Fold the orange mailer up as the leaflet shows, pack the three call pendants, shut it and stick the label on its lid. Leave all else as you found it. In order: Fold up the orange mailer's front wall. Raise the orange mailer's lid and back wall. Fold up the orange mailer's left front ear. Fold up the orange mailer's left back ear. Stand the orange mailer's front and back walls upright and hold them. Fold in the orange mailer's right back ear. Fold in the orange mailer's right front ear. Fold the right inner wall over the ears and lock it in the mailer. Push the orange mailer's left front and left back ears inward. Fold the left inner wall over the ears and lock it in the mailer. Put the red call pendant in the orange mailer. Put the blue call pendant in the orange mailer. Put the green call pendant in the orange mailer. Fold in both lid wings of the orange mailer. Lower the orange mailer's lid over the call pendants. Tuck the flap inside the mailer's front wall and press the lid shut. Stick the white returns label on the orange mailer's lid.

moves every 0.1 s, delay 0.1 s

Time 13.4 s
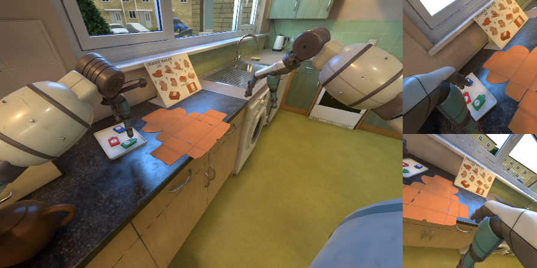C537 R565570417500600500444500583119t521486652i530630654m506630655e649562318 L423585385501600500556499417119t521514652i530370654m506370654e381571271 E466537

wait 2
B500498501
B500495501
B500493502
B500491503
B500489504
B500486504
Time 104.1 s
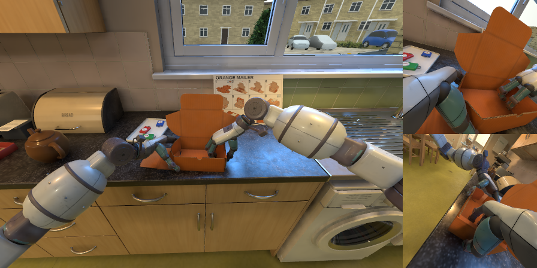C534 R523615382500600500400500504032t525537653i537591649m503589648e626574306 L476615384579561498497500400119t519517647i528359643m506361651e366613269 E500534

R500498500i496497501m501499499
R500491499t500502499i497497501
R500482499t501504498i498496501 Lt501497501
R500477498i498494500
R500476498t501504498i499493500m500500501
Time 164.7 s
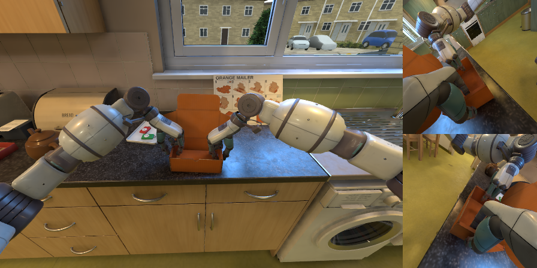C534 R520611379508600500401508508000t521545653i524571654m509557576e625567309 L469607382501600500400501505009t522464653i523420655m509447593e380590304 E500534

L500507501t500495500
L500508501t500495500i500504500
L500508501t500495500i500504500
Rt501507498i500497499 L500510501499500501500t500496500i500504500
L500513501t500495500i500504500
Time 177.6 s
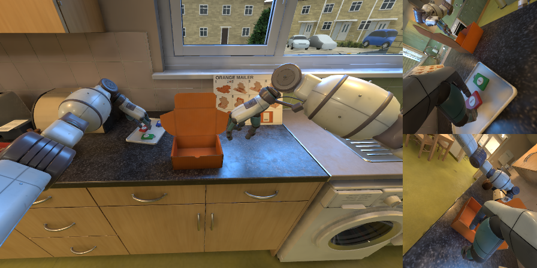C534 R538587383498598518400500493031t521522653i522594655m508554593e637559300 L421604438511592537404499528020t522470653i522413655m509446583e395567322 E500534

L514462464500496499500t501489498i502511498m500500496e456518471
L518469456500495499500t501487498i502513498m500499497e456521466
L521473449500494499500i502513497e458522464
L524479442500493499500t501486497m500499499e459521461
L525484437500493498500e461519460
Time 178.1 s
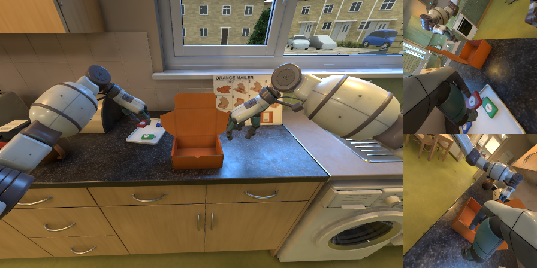C534 R538587383498598518400500493031t521522653i522594655m508554593e637559300 L430590414505592539402498517020t522470653i523414654m509445579e374577305 E500534

L527488434499493498500e464516460
L528494433499492498500e467513461
L531498438499492498500
L536500445499493498500
L544501456499494499500
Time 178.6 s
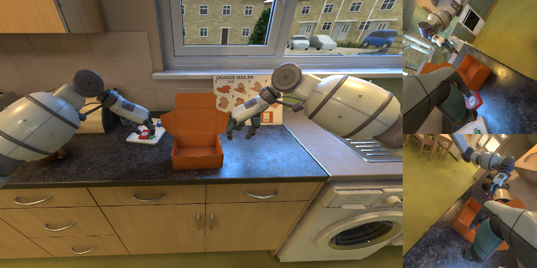C534 R538586383498598518400500493031t521522653i522594655m508554593e637559300 L443588386501592540400499505020t522470653i523414654m509444579e359583287 E500534

L551502467499495499500
L558503482499495499500
L564503496500496499500
L568502508500497499500
L570502515500498499500e548505541
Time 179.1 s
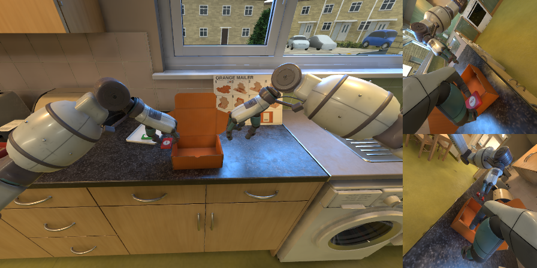C534 R538586383499598518400500493031t521522653i522594655m508554593e637559300 L472589378498592539400500496020t522470653i523414654m509445579e370588296 E500534

L570503521e551502541
L568502525500499500500
L553501521
L529500511501499499500
L507500503
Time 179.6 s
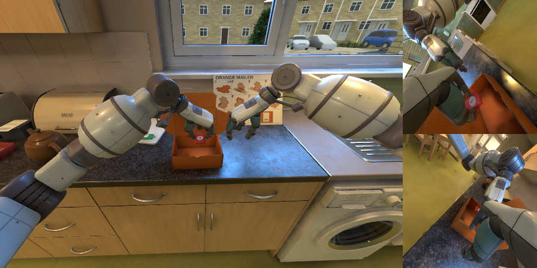C534 R538587383499598518400500493031t521522653i522594655m508554593e637559300 L500590387497592538400499494020t522470653i523414654m509444579e391587313 E500534

hold
Lt501491498i501508498
Lt501494499i500505499
hold
L500501501
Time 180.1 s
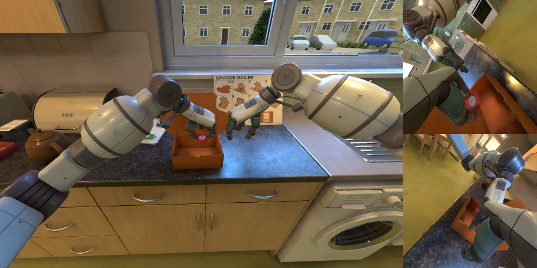C534 R538586383499598518400500493031t521522653i522594655m508554593e637559300 L500590388498592539400501494021t522470653i522413654m509444579e391588312 E500534

Lt500494499
hold
hold
hold
hold
L500515502
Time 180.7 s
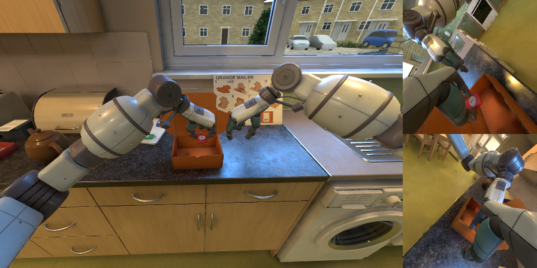C534 R538586383499598518400500493031t521522653i522594655m508554593e637559300 L500590388498592539400501494021t522470653i522413654m509444579e391588312 E500534

L500529504
L500538505m500500501
L499535506
L499533506500501501500
L500531505
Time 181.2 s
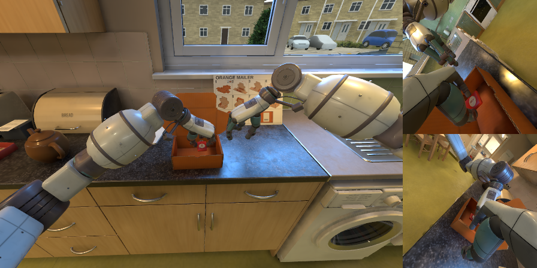C534 R538586383499598518400500493031t521522653i522594655m508554593e637559300 L500606390498592539400500494021t522470653i522413654m509444580e391595308 E500534

L501529505
L500528505
L499517504
L499507502
Lt501493499i501508499
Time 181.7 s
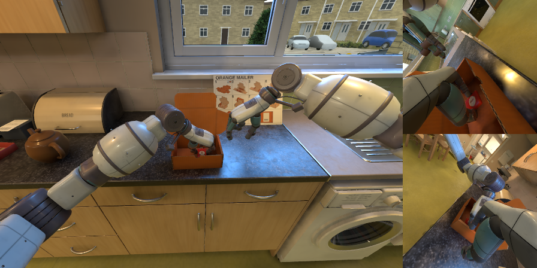C534 R538586383499598518400500493031t521522653i522594655m508554593e637559301 L500615392498592539400500495021t521470653i522413654m509444580e392599307 E500534

Lt501492499i501509499m500500499
Lt501490498i501511498
Lt501495499i501505499
Lt500500499i500499500m500500501
Lt500501500m500500501
Li500499500
Lt500501500i500498500
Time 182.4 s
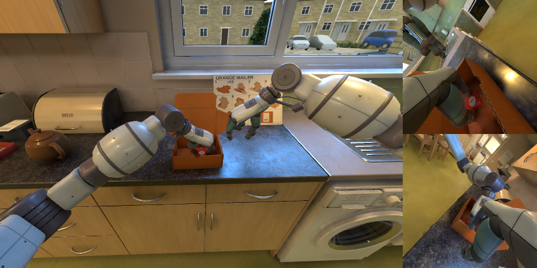C534 R538586383499598518400500493031t521522653i522594655m508554593e637559301 L500615392499592539400501495023t521472653i522412654m509444580e392599307 E500534

hold
Lt500505500i499494500m500500501
Lt501506501i499492501m500501506
Lt501506501i499491501m500501509
L500504501t501505500i499490501m500501509
Lt501504500i499491501m500500506
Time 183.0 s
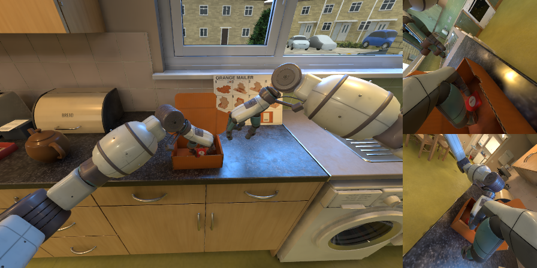C534 R538586383499598518400500493031t521522653i522594655m508554593e637559301 L500615393498592539400500495030t521478653i522408654m509446588e392599307 E500534

Li499492501m500500504
hold
Lt501500500i500499500m500500502
L501503500499501496500t501496500i501504500m500500501
L504500500499504489500t501490499i502510499m500500497
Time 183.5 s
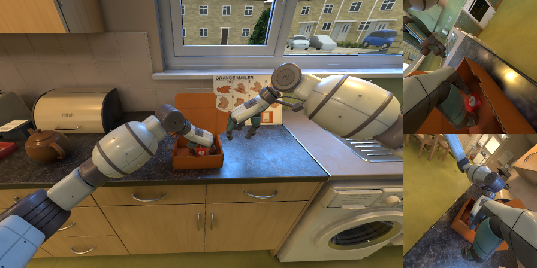C534 R538586383499598518400500493031t521522653i522594655m508554593e637559300 L500615392500592539400502495036t520481653i521402655m509446593e392600306 E500534

L505498500499507483500t502484498i502515498m500501496
L506497500498508480500t503483498i502514498m500500496
L507497500498508478500t502504501i499495501m500500503
L508495500498508478500t501512502m500500503
L503486498499505488500m500500503
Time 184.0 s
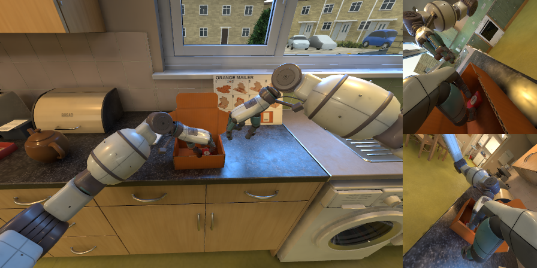C534 R538586383499598518400500493031t521522653i522594655m508554593e637559300 L504612392534587535406534507024t521472653i522409655m509446592e391609299 E500534

L495471495499499504500t500509501i499497500m500499501
L488459490500494516500
L482460484501492520500t500499500e480455517
L479467480502492519500
L477469480502492519500
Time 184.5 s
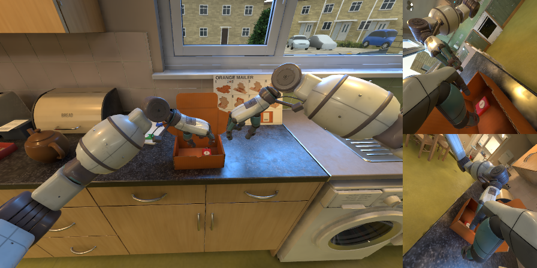C534 R538586383498598518400500493031t521522653i522594655m508554593e637559300 L497597386513592537401514500033t522479654i521406655m509446593e385595305 E500534

L467476480502494515500
L451485480501498508500
L434494482
L427496486500502500500
L427497492
